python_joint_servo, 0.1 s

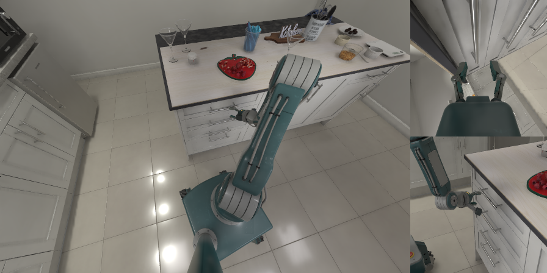R joints 51 44 119 100 60 -61, 455 -262 64, 84 32 -43, -46 2 -89, 42. Base. Camera 4 124 708, 48 -22 -85, -42 -91 0
arm.servo_j([0.887, 0.768, 2.078, 1.742, 1.050, -1.060])
arm.gripper.move(0.042)
base.move(0.000, 0.000, 0.000)

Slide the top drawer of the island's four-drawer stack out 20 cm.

arm.servo_j([0.871, 0.792, 2.081, 1.816, 1.077, -1.070])
